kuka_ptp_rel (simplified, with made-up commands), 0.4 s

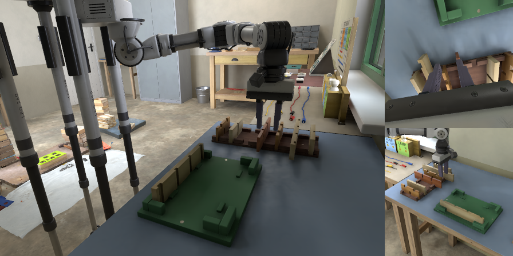R joints -13 97 92 95 83 87 32, 684 -307 95, 0 0 -100, -92 39 0, 32. Torso joints 587. Base. Camera 520 -923 320, -6 94 -35, 100 5 -4

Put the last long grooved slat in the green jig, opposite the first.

PTP_REL {A1 -2.08, A2 -1.07, A3 0.97, A4 -12.03, A5 0.26, A6 0.77, A7 14.21}
